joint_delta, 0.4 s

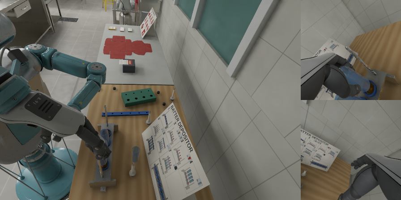R joints 121 31 -50 73 66 -114 32, 553 -250 542, 0 0 -100, 100 0 0, 96, tips 15 -12 123, 21 106 124, 4 106 125. L joints 91 6 -91 101 37 -84 83, 504 -85 171, 13 -3 -99, -96 25 -13, 33, tips 15 -23 124, 24 -71 125, 7 -71 125. Torso joints 261. Base. Camera 707 -406 856, -4 73 -69, 98 16 11

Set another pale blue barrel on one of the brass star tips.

L493500495496492506501485t501490499i499505499m499507498 B500500500
